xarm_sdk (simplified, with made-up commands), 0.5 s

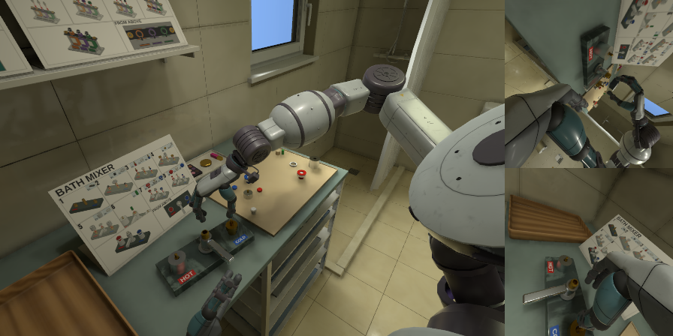R 711 36 945, -1 1 -100, 71 70 0, 61, tips 21 17 153, 34 99 155, 9 98 155. L 503 179 972, 7 -85 52, -45 44 78, 119, tips 21 14 152, 30 -130 154, 6 -130 154. Base. Camera 236 388 1504, 56 -61 -56, -75 -67 -1
right.set_servo_cartesian([711.4, 36.2, 945.3, -179.9, -0.8, 134.7])
right.set_gripper_position(432)
right.move_thumb(21.4, 17.5, 153.4)
right.move_index(33.9, 98.5, 155.0)
right.move_middle(8.8, 98.2, 154.5)
left.set_servo_cartesian([503.1, 178.7, 972.1, 56.1, -20.2, 18.0])
left.set_gripper_position(850)
left.move_thumb(21.4, 13.6, 151.9)
left.move_index(29.9, -129.6, 153.6)
left.move_middle(5.8, -130.1, 154.5)
base.move(0.0, 0.0, 0.0)

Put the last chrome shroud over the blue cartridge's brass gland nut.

right.set_servo_cartesian([705.4, -93.9, 935.2, -179.6, -0.6, 132.2])
right.move_thumb(21.4, 17.6, 153.4)
right.move_index(33.9, 98.8, 155.0)
right.move_middle(8.8, 98.8, 154.5)
left.set_servo_cartesian([503.0, 178.3, 972.1, 56.1, -20.3, 17.9])
left.move_thumb(21.4, 13.5, 151.9)
base.move(-0.1, -0.1, 0.0)
